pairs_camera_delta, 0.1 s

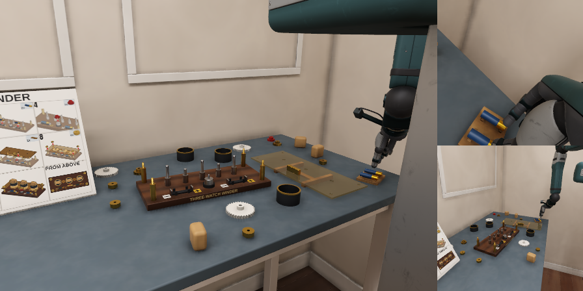R 457 45 909, -15 87 47, 68 -25 69, 11, tips 15 28 124, 15 64 125, 6 44 74. Base. Camera 385, 1 -95 -31

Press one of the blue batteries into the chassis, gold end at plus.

position x=-5 y=+9 z=+8 rotation rx=+0.0 ry=-0.7 rz=-0.2 grip=+1 thumb thumb_x=+0 thumb_y=+1 thumb_z=+0 index index_x=+0 index_y=+1 index_z=+0 middle middle_x=+0 middle_y=+0 middle_z=+0
